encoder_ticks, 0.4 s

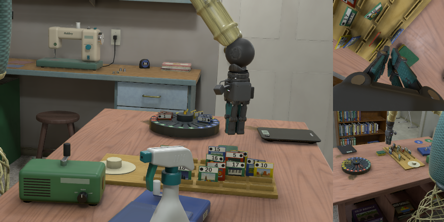R joints 112 -4 -29 86 48 -39 137, 802 -429 886, 1 0 -100, 10 99 0, 8. Torso joints 760. Base. Camera -16 -1784 1271, 39 90 -21, 92 -39 4
3323,2007,1722,3026,2593,1602,3607,8,760,0,0,2048

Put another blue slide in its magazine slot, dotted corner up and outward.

3293,2043,1647,3014,2662,1565,3837,9,760,0,0,2048
